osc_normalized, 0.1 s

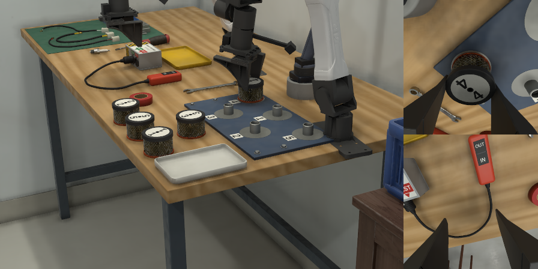R 400 -296 127, 1 2 -100, -4 100 2, 75. L 157 0 56, 10 -11 -99, 71 71 -1, 69. Camera 787 1589 626, -27 -88 -39, -95 31 -3

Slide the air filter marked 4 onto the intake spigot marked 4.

[0.000, 0.000, 0.000, 0.000, 0.000, 0.000, -1.00, 0.000, 0.000, 0.000, 0.000, 0.000, 0.000, -1.00]
